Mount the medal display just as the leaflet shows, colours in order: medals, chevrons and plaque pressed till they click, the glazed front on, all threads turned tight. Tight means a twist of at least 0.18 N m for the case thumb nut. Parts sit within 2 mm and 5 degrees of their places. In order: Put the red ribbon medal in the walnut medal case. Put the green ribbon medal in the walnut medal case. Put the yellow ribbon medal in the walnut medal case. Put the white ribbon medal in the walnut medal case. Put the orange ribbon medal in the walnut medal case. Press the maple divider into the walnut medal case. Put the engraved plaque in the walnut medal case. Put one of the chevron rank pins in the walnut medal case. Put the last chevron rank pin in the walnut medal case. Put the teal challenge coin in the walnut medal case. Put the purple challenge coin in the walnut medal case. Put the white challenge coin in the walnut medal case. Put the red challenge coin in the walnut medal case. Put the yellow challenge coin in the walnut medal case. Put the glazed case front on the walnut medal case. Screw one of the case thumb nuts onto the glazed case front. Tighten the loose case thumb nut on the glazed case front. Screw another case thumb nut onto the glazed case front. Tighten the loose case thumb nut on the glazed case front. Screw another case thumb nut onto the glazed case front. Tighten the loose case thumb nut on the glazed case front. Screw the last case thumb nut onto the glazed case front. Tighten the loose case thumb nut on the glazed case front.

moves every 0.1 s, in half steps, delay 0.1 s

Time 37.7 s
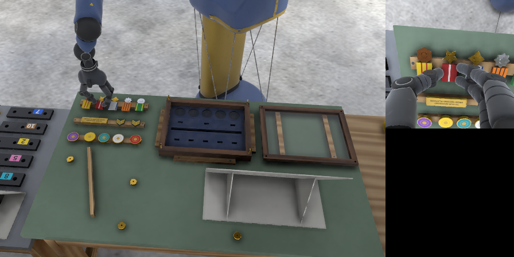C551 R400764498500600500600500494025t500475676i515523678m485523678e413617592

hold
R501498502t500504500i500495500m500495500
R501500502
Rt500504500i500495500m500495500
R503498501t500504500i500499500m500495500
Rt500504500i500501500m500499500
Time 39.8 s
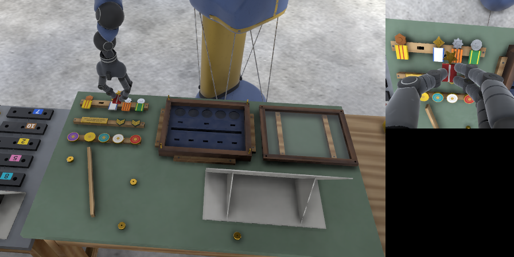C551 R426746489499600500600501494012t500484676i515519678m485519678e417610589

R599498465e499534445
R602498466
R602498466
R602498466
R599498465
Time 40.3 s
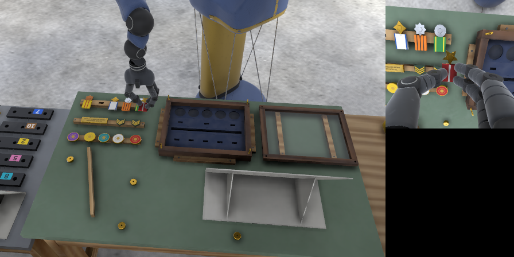C551 R454746479499600500600501494012t500484676i515519678m485519678e418616575

R599498465
R600498467
R600498467
R600498467
R598498468
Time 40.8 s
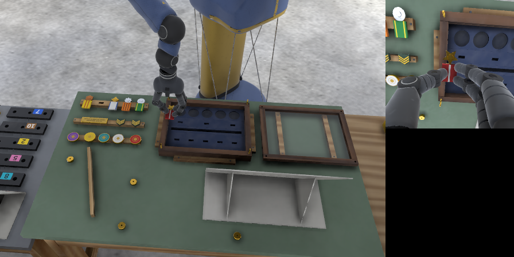C551 R482746468499600500600500494012t500484676i515519678m485519678e422628556

R592498469
R571498477
R548496484
R537494490
R536496491e518520469
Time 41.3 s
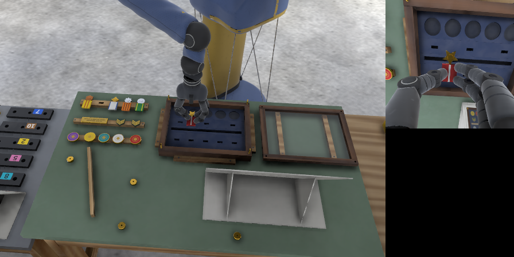C551 R501746461500600500600500494012t500484676i515519678m485519678e426645538

R537498490e524506468
R537498488e523490475
R537498488e528468479
R537494488e536456477
R537494490e536452479
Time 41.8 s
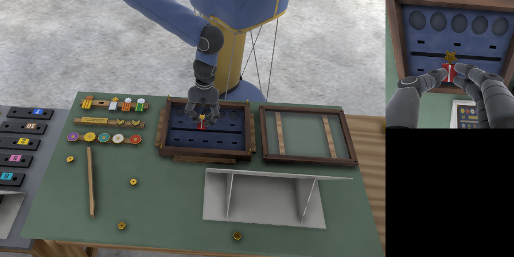C551 R511746457499600500600501494012t500484676i515519678m485519678e433643530

R537496490e537452481
R539496489e545450479
R552496483e563434474
R568496479e582424467
R578500476e588438462
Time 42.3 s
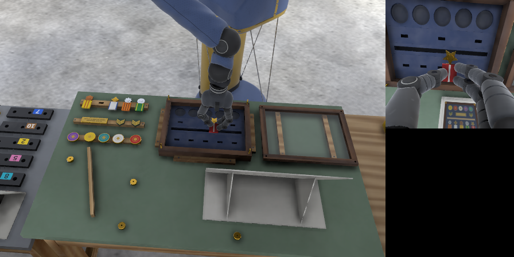C551 R524746452499600500600501494012t500484676i515519678m485519678e448625523

R580512472e585466456
R574524473e573494454
R553538482
R531544491
R514536497
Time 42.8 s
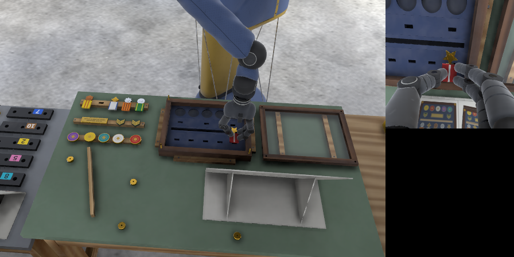C551 R543754445499600500600501494012t500484676i515519678m485519678e471615512

R503522501
R502506504
R500498504499500498500
hold
hold
